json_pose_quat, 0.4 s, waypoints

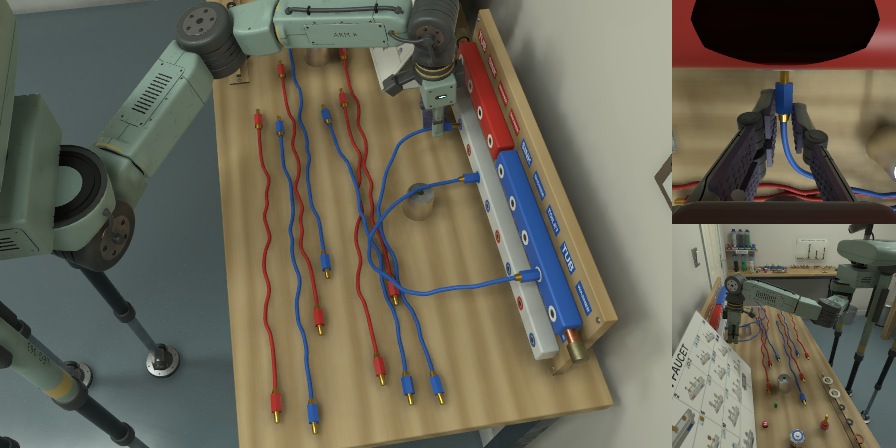R 812 180 62, 16 1 -99, 0 -100 -1, 14. Base. Camera 516 -519 935, 8 51 -86, 99 -16 0
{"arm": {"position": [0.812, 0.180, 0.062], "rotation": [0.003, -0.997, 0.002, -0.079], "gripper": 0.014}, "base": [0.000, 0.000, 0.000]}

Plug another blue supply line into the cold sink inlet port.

{"arm": {"position": [0.830, 0.181, 0.061], "rotation": [0.001, -0.996, 0.002, -0.087], "gripper": 0.000}}
